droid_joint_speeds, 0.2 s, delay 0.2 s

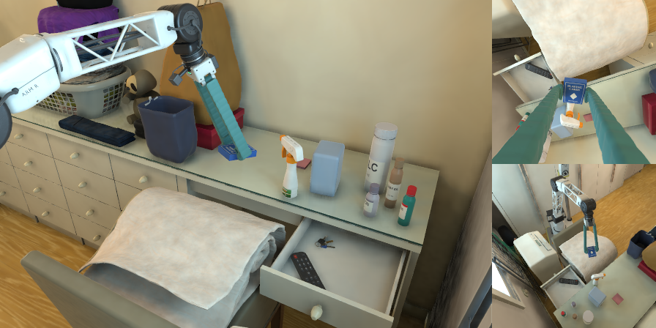R joints -14 18 70 -8 72 23, 957 170 407, 37 -5 -93, 13 99 0, 71. Torso joints 182. Camera 319 -671 957, 54 67 -51, 77 -63 0

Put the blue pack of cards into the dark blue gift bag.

[-0.27, -0.05, -0.01, 0.10, -0.06, -0.30, 0.65, 0.000]
